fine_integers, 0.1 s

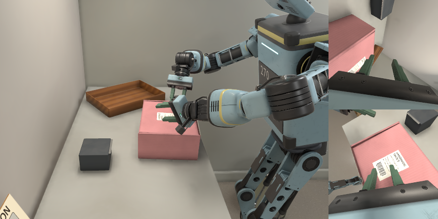R 464 -64 176, 20 60 -77, 95 -31 0, 36. L 537 120 219, 68 -64 -36, 44 -3 90, 50. Base. Camera 606 1121 713, -7 -90 -43, -100 6 4
46448,-6431,17622,-21351,-15514,-7628,3608,53658,11986,21911,16604,10243,3562,5029,0,0,0

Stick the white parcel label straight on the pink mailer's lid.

47920,-9387,20625,-21355,-15514,-7623,6888,53670,11963,21882,16612,10257,3580,5029,-10,-1,0
